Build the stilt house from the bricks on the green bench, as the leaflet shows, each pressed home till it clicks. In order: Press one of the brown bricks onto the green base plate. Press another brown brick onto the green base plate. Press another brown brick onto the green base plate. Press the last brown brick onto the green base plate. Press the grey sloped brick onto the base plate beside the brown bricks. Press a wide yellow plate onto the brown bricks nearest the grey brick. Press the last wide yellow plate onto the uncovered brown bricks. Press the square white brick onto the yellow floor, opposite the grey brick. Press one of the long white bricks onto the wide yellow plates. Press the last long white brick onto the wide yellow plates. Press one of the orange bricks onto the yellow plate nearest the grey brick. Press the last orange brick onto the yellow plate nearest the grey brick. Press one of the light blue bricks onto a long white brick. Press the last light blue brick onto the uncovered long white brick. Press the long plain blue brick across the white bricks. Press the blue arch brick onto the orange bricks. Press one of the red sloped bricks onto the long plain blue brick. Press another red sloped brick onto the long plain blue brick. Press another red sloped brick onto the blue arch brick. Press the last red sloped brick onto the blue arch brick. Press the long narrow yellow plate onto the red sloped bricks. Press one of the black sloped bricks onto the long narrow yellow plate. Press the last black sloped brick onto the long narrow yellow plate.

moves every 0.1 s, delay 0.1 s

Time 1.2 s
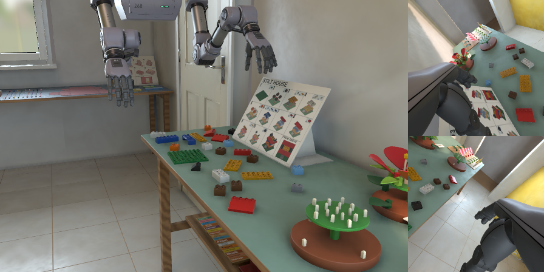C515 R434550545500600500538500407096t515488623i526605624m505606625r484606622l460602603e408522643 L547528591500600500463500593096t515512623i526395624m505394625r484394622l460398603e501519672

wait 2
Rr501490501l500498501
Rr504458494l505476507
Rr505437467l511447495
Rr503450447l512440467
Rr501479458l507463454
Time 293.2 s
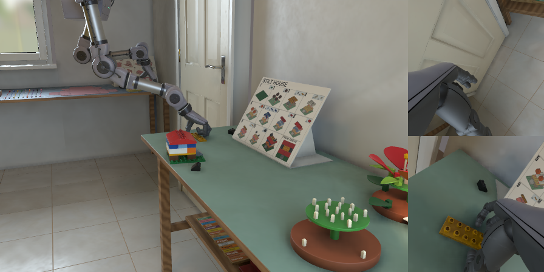C515 R494609637500600500598500521027t516517608i523575609m505544574r489540566l473537560e397529635 L413570781451585520413452488096t515512623i526395624m505394625r484394622l461399604e337521756

Rt500503501i500499501
R498502499t500506501i500496501
Rt500506500
R498502499i500495500
Ri500495500
hold
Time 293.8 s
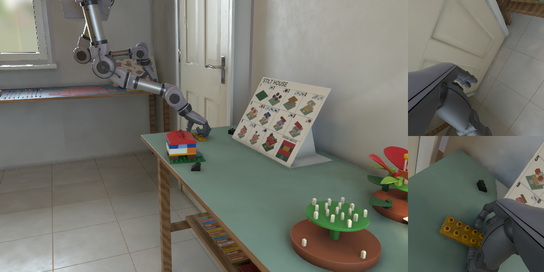C515 R494609637501600500598500521019t516523608i523571609m505544574r489540566l473537560e396529635 L413570781451585520413452488096t515512623i526395624m505394625r484394622l461399604e337521756

Rt500502500i500496500
Ri500496501
R498500500t500499500i500499500
R498493500t500502500i500497499m500500498r500500498l500500498
R498485499t500506498i499495497m500500497r500500497
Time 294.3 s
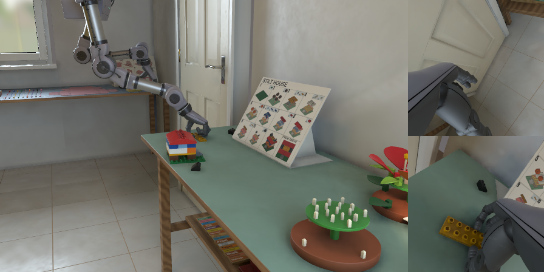C515 R494608637500600500598500521017t516523608i523567609m505544574r489540566l473537560e396529635 L413570781451585520413452488096t515512623i526395624m505394625r484394622l461399604e337521756

R499478495t501507498i500494497m500500497r500500497l500500497
R499475489500501500500t500507498i499493498m500500497r500500497
R497475478500502500500t499498502i500502503m500500503r500500502l500500502
R494477468500502501500t499499502i500500503r500500503
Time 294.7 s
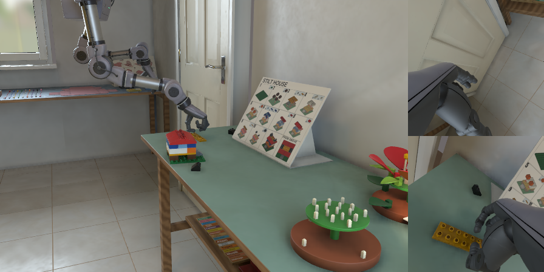C515 R493599634500600500598500520006t516531606i522559606m505544570r489540563l473537557e391529631 L413570781451585520413452488096t515512623i526395624m505394625r484394622l461399604e337521756

R492478458500503500500t500501502i500498503
R491480452500503500500t500504500i500496500
R489483450500503500500t500506500i499495500
R490484450500504500500t500505500i500495500
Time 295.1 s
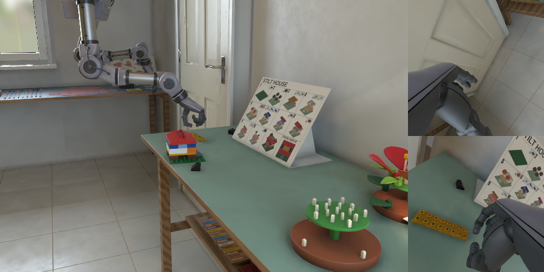C515 R489590616500600500599500516005t516532608i522558610m505544574r489540566l473537560e385528614 L413570781451585520413452488096t515512623i526395624m505394625r484394622l461399604e337521756

R491484450500505500500i500495500
R491484451500504500500t500503500i500495500
R491485451500504500500t500503500i500495500
R490486450500504500500t500504500
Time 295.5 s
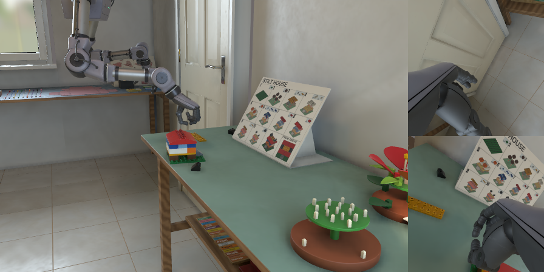C515 R484583595500600500600500510000t516536609i521552610m505544574r489540566l473537560e380520592 L413570781451585520413452488096t515512623i526395624m505394625r484394622l461399604e337521756

R490487450500503500500t500504500
R491491455499502500500t500505500
R493498463499502500500t500501499i500499499
R495504473500502500500t501502498i500497498m500500498r500500498l500500498
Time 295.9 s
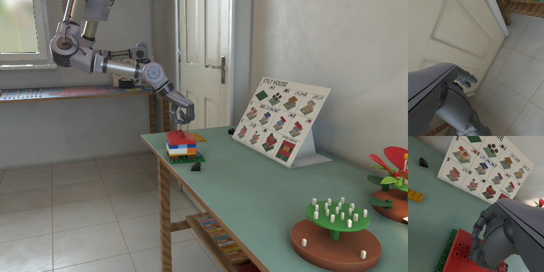C515 R480578575500600499600500506000t515540609i521550610m505544574r489540566l473537560e377507575 L413570781451585520413452488096t515512623i526395624m505394625r484394622l461399604e337521756

R497510484t501502498m500500497r500500497l500500497
R498513493i500497498m500500497r500500497
R499509498m500500497r500500497l500500498
Rm500500497r500501498l500501498
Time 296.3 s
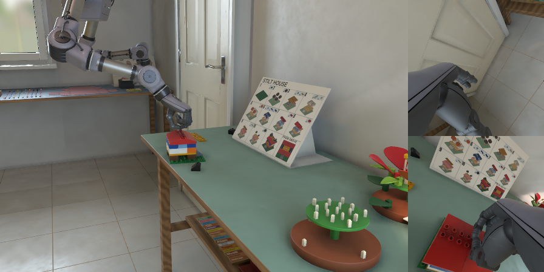C515 R478583569500600499600500504000t515540608i521550610m505544571r489540563l473537557e377507574 L413570781451585520413452488096t515512623i526395624m505394625r484394622l461399604e337521756

hold
hold
R501495505m500500499
R502490511500499500500t500497500i500505500m500500501r500500501l500500501
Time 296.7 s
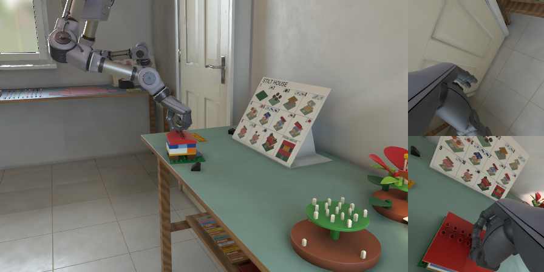C515 R478583569500600499600500504000t515540608i521550609m505544569r488541561l473538555e377507574 L413570781451585520413452488096t515512623i526395624m505394625r484394622l461399604e337521756

R505491523500498500500t500486501i502517501m500500504r500499503l500499503
R507497535500497500500t500480501i502524500m500500505r500499505l500499504
R509504546500496500500t500483500i502520500m500500504
R510508552500495500500t500490500
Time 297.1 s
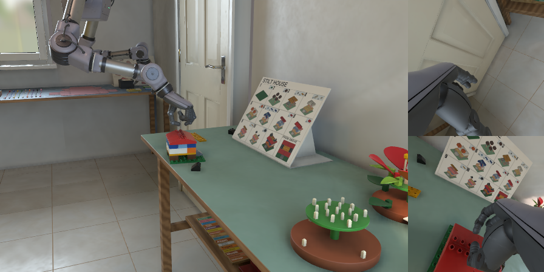C515 R481580580500600499600500507017t515524609i523569610m505544573r489540565l473537559e378514583 L413570781451585520413452488096t515512623i526395624m505394625r484394622l461399604e337521755

R511510554501494500500t500496499
R511512554501493500500
R512513554500493501500
R511512553500494501500
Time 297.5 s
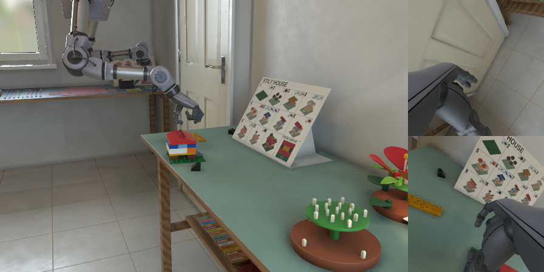C515 R486585603500600500599500517027t515518608i524576610m505544574r489540566l473537559e383525604 L413570781451585521413452488096t515512623i526395624m505394625r484394622l461399604e337521755

R510511549500495500500
R508510543500496500500
R506508533
R505505523501499500500
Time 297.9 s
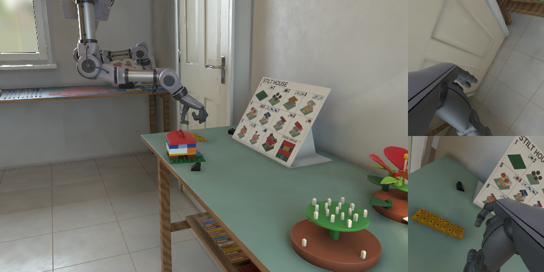C515 R490589623500600500597501523027t515518608i524576610m505544574r489540566l473537559e388529622 L413570781451585521413452488096t515512623i526395624m505394625r484394622l461399604e337521755

R503502512
R500501504500499500500
hold
hold
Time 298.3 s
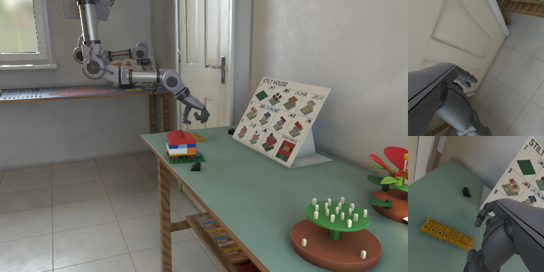C515 R492590628500600500597500525027t515518608i524576610m505544574r489540566l473537559e389529625 L413570781451585520413452488096t515512623i526395624m505394625r484394622l461399604e337521756

R501506504
R502514510
R502522517500501500500
R502527520
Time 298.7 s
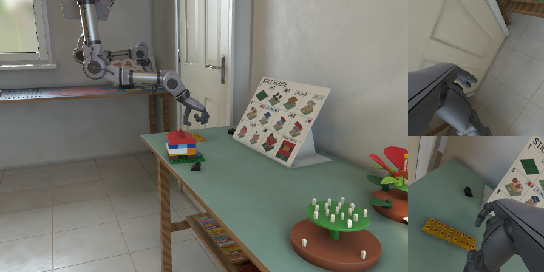C515 R492594630500600500597500524027t515518608i524576610m505544574r489540566l473537559e391529629 L413570781451585520413452488096t515512623i526395624m505394625r484394622l461399604e337521756

R502528517
R502525512500500499500
R501521505
R500518501
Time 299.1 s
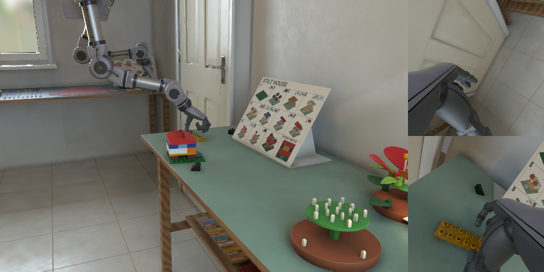C515 R493606637500600500597500524027t515518608i524576610m505544574r489540566l473537559e395529634 L413570781451585520413452488096t515512623i526395624m505394625r484394622l461399604e337521756

R500511500
hold
hold
Rt500499501
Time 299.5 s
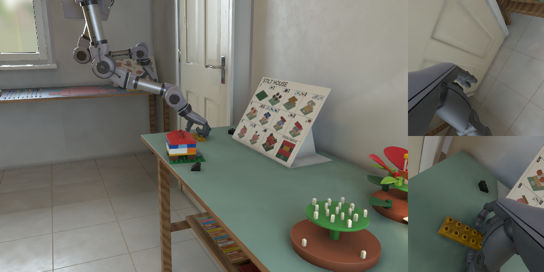C515 R494609637501600500597499524026t515518608i523574609m505544574r489540566l473537559e396529634 L413570781451585520413452488096t515512623i526395624m505394625r484394622l461399604e337521756

Rt500503501i500499501
R498503499t500506501i500496501
R497503499
Ri500496501
Ri500496500
Ri500496500
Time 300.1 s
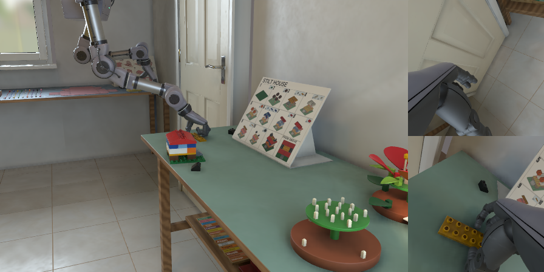C515 R493609637501600500597499524020t516522608i523570609m505544574r489540566l473537559e396529634 L413570781451585520413452488096t515512623i526395624m505394625r484394622l461399604e337521756

Rt500502500i500496500
Rt500503501i500496501
Rt500499501i500500501
Rt500502500i500498500m500500499r500500499
R498502500t501505499i500495498m500500497r500500497l500500498
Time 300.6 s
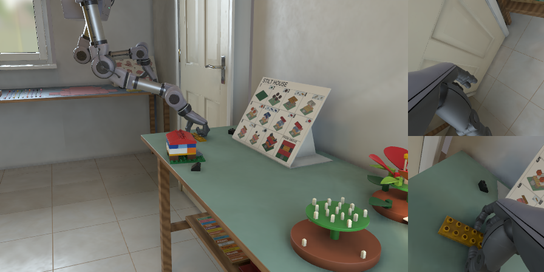C515 R493609637501600500597499524017t516523608i523567609m505544574r489540566l473537559e396529634 L413570781451585520413452488096t515512623i526395624m505394625r484394622l461399604e337521756

R498501500t501507498i500494497
R498499500m500500497r500500497l500500497
R498496499t500508498i499492497m500500497r500500497
R499493499m500500497l500500498
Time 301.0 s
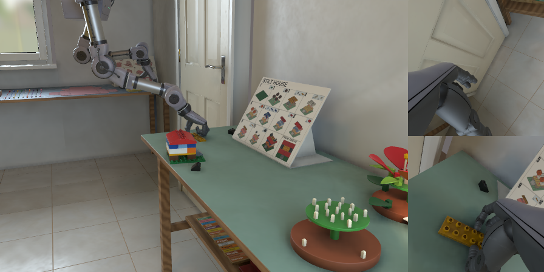C515 R493608637500600500597500524015t515525608i523566609m505544570r489540562l473538556e395529634 L413570781451585520413452488096t515512623i526395624m505394625r484394622l461399604e337521756

R500491500t501508498m500500497r500500497l500500498
R501490500m500500497l500500498
R500490500m500500497r500501497l500501498
hold
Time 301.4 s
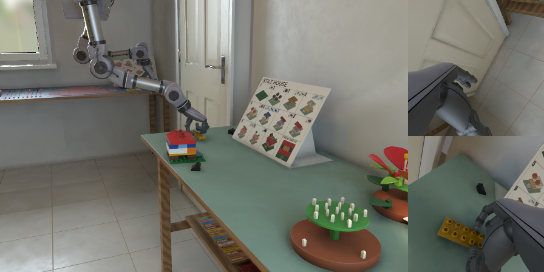C515 R493604637500600500597500524015t515525608i523565609m505544566r488541559l473538554e394529634 L413570781451585520413452488096t515512623i526395624m505394625r484394622l461399604e337521756

R500498500m500500497r500501498l500501498
hold
hold
R500492498m500501499r500501499l500501499
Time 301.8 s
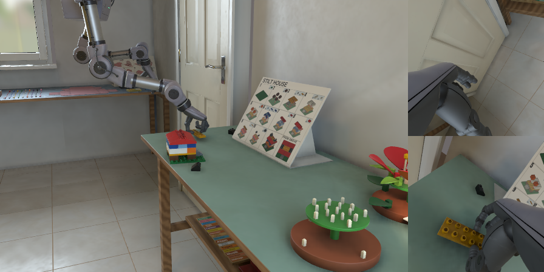C515 R493604637500600500597500524015t515525609i523565609m505544563r488541557l473539552e394529634 L413570781451585520413452488096t515512623i526395624m505394625r484394622l461399604e337521756

R499483495500501500500
R498478485
R495476474500502500500
R494477462501503501500
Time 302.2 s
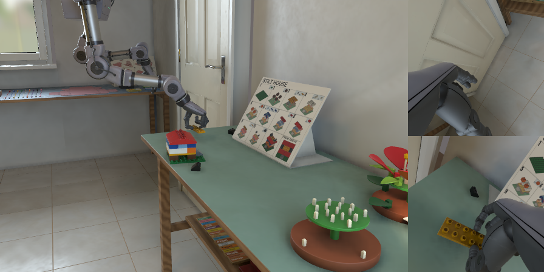C515 R492595631500600500598500522015t515525609i523565609m505545563r488542556l472540551e390529629 L413570781451585520413452488096t515512623i526395624m505394625r484394622l461399604e337521756

R492478453501504501500
R492481449500504500500
R491483448500505500500
R491485447500505501500
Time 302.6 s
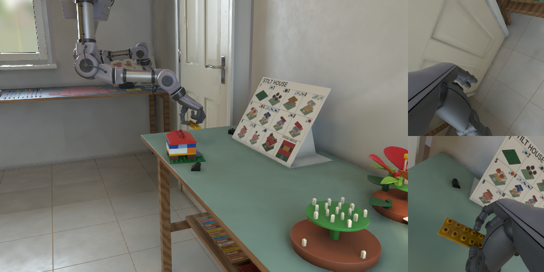C515 R487587610500600501599500516015t515525609i523565609m505545563r488542556l472540551e384527609 L413570781451585520413452488096t515512623i526395624m505394625r484394622l461399604e337521756

R491485448500505501500
R491484447500505500500
R491485448501504500500
R491487449501504500500
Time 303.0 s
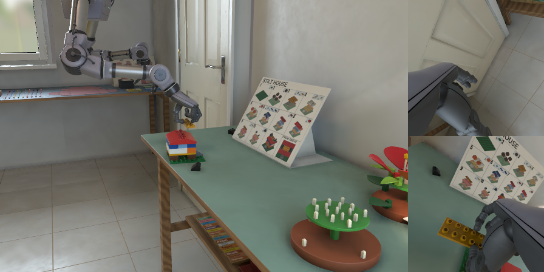C515 R483580588499600501600501509015t515525609i523565609m505545563r488542556l472540551e379516586 L413570781451585520413452488096t515512623i526395624m505394625r484394622l461399604e337521756

R492490451500503500500
R493497460500503500500
R494503469
R497509483500501500500
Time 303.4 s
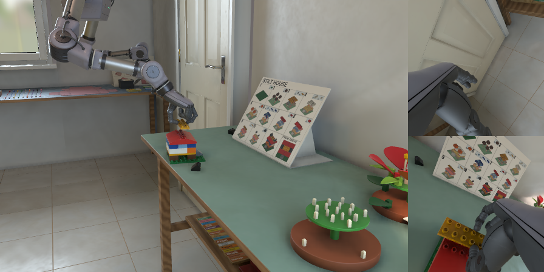C515 R480578571499600502600501505015t515525609i523565609m505545563r488542556l472540551e378505572 L413570781451585520413452488096t515512623i526395624m505394625r484394622l461399604e337521756

R498513492
R499510498
hold
hold
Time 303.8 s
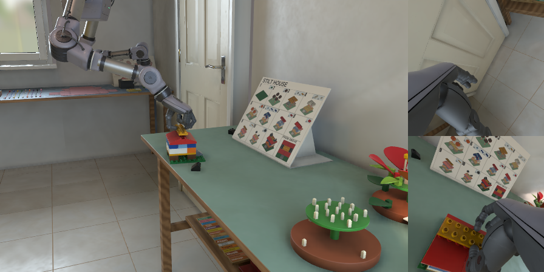C515 R479582569499600502600501505015t515525609i523565609m505545563r488542556l472540551e379506573 L413570781451585520413452488096t515512623i526395624m505394625r484394622l461399604e337521756

hold
R500503501
R499506501
R499506501
